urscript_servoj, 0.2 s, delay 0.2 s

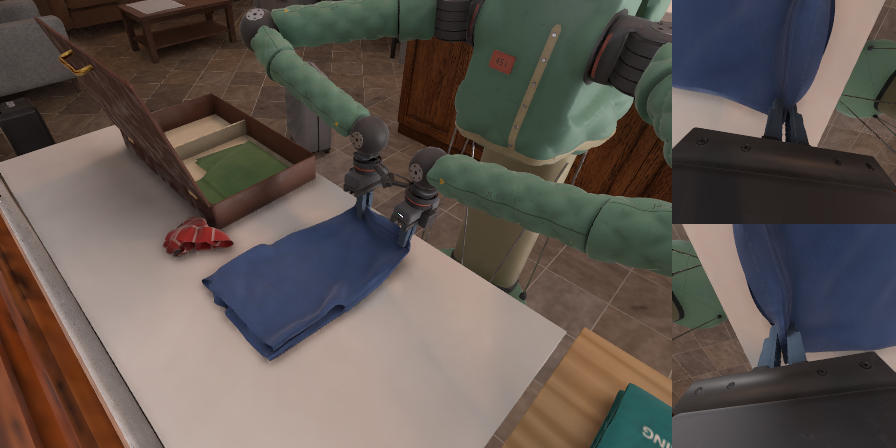R joints 82 50 -104 134 66 -74 -1, 535 -128 58, 10 9 -99, 99 -1 10, 10. L joints 87 33 -109 129 68 -71 10, 537 9 56, 10 -9 -99, -100 1 -10, 6. Torso joints 685. Base. Camera 1146 394 736, -52 -53 -67, -72 69 1
servoj([1.4255, 0.8656, -1.8122, 2.3420, 1.1451, -1.2997, -0.0245]) # right
rq_move(232) # right
servoj([1.5244, 0.5809, -1.9050, 2.2547, 1.1844, -1.2455, 0.1659]) # left
rq_move(241) # left
set_torso([0.685])
set_base([0.000, 0.000, 0.0000])

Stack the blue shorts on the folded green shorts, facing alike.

servoj([1.4845, 0.8699, -1.7693, 2.3320, 1.2282, -1.3253, -0.0585]) # right
rq_move(243) # right
servoj([1.5872, 0.5894, -1.8684, 2.2487, 1.2593, -1.2636, 0.1348]) # left
rq_move(245) # left
set_torso([0.684])
